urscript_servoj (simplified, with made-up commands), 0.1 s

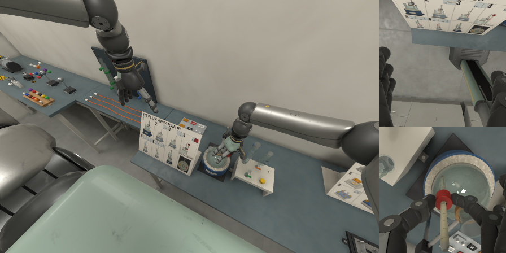R joints 88 9 -109 83 -71 2 31, 514 -18 194, -3 -1 -100, -69 72 2, 15, tips 0 -16 144, 23 78 145, 0 17 146, -23 78 145. L joints -4 133 9 124 -65 37 -132, 399 394 488, 0 0 -100, 0 -100 0, 126, tips 0 76 145, 23 -74 147, 0 -74 147, -23 -74 147. Torso joints 929. Base. Camera 124 35 831, 57 27 -77, 43 -90 0
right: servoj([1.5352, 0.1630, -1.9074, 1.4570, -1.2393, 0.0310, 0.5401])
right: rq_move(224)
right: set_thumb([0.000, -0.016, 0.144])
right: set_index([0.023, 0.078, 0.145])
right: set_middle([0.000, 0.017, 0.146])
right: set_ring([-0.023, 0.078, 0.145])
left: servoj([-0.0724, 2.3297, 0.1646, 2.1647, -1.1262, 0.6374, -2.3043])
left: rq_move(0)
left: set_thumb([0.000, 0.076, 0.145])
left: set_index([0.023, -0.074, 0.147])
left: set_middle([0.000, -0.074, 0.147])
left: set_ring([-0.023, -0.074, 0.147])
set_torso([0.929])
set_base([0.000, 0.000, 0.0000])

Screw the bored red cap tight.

right: servoj([1.5535, 0.1568, -1.9348, 1.4665, -1.2165, 0.0379, 0.6435])
right: rq_move(253)
right: set_thumb([0.000, 0.001, 0.136])
right: set_middle([0.000, -0.010, 0.132])
left: servoj([-0.0739, 2.3283, 0.1640, 2.1658, -1.1250, 0.6346, -2.3033])
set_torso([0.930])
set_base([0.000, 0.000, 0.0004])
